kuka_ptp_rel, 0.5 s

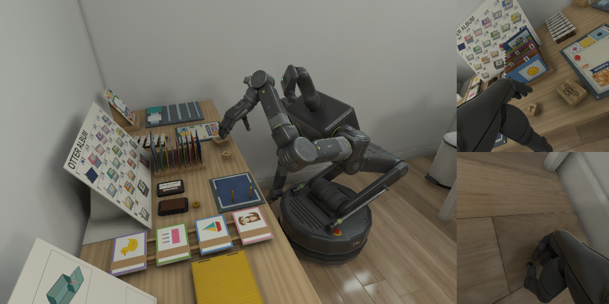R joints 19 9 -25 28 117 26 -35, 219 -309 6, -10 15 -98, 52 -83 -18, 3, tips 18 34 106, 18 60 108, 6 43 74, -10 40 66, -22 39 60. L joints 131 12 -55 98 67 -116 72, 562 -6 896, 1 -5 -100, -100 6 -1, 96, tips 15 12 123, 21 -106 124, 4 -106 125, -13 -107 122, -28 -104 102. Torso joints 13. Base. Camera 957 878 1419, -32 -78 -54, -91 41 -5

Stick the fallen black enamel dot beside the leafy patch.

R: PTP_REL {A1 2.01, A2 -0.76, A3 -1.48, A4 -4.46, A5 -3.59, A6 -0.70, A7 5.24}
R: GRIP(3.2)
R: SET_thumb({thumb_x -0.1, thumb_y -0.2, thumb_z 1.0})
